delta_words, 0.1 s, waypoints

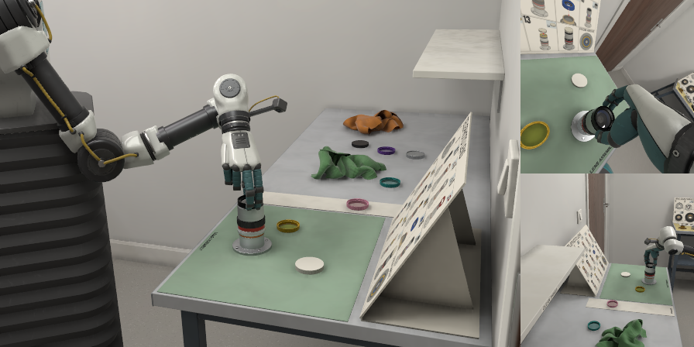R -37 491 1192, 0 100 0, 19 0 -98, 49, tips 14 14 124, 24 78 126, 6 78 126, -10 43 56, -22 42 51. Base. Camera 604, -1 34 94, 100 3 0

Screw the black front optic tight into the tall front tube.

R right 0 ccw 6 open 4t500497500i500503500m500503500r500500500l500500500 B500501500
